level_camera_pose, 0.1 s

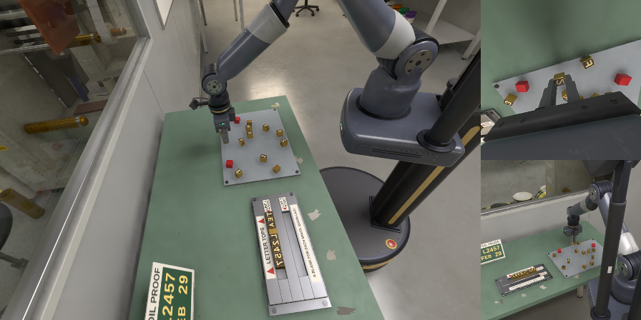R -106 546 590, 0 100 0, -11 0 99, 20. Base. Camera 594, -7 75 66, 100 10 0
R473636398500600500489500599020 B500500500

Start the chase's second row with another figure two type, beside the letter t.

R476632394500600500497500600000
